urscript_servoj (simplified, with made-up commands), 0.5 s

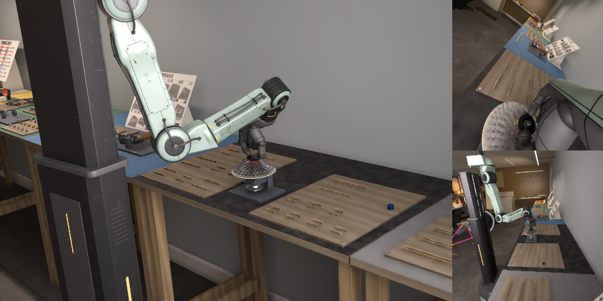R joints 29 6 106 40 -113 -83, 464 -78 116, 0 0 -100, 34 94 0, 18, tips 22 30 129, 23 82 131, 8 53 89, -13 48 79. Torso joints 791. Base. Camera -893 -1220 691, 70 65 -29, 66 -75 -8
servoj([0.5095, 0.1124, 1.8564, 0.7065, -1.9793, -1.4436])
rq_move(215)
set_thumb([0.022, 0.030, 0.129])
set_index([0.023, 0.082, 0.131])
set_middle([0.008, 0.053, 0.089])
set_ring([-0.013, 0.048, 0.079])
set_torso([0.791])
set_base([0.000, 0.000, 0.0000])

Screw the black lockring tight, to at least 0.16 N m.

servoj([0.5131, -0.0557, 2.0458, 0.5865, -1.6778, -0.9969])
rq_move(249)
set_thumb([0.023, 0.039, 0.126])
set_index([0.024, 0.072, 0.127])
set_middle([0.008, 0.053, 0.081])
set_ring([-0.013, 0.048, 0.072])
set_base([0.000, 0.000, -0.0003])
